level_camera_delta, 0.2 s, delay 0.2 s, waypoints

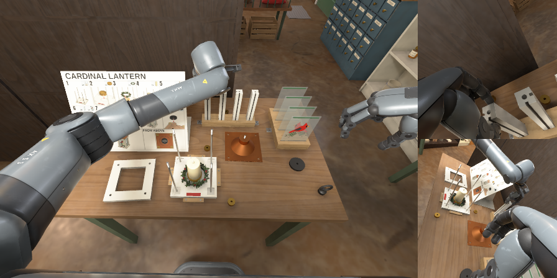R 336 329 255, -1 100 0, -86 0 52, 56, tips 17 10 123, 27 83 125, 6 83 125, -13 40 67. L -9 474 584, 0 100 0, 20 0 -98, 17, tips 17 -23 124, 26 -69 125, 6 -44 75, -13 -40 67. Base. Head 1 53. Camera 1496, 0 80 60, 100 0 0

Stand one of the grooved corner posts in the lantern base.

R500500499500501500501t500499500i500500500r500500500 L500508500500500500495t500496500i499505500m500500501r500501500 B500500500
